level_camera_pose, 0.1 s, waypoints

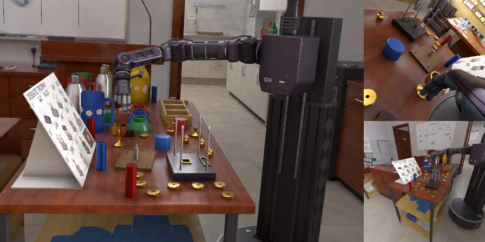R -202 374 1693, 0 100 0, 17 0 -98, 52, tips 13 7 105, 20 72 106, 5 72 106, -8 34 55, -18 33 50. Base. Camera 1245, 1 23 97, 100 -5 0
R450594673500600500517500402052t500500500i500500500m500500500r500500500l500500500 B500500500

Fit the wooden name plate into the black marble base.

R450600673500600500524500403039t500508500i500494500m500493500
